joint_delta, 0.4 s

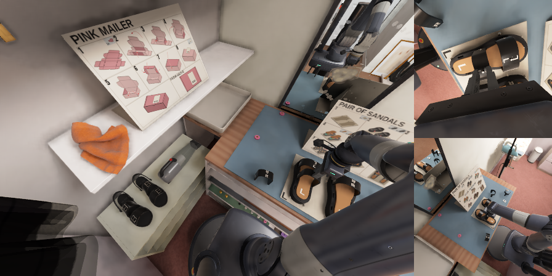R joints 9 29 96 0 55 82, 465 -60 134, 0 0 -100, 100 -1 0, 18. Torso joints 510. Base. Camera 1 196 706, 48 34 -81, 58 -82 0

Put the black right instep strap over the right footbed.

R500494500500504500500 T501 B500500500
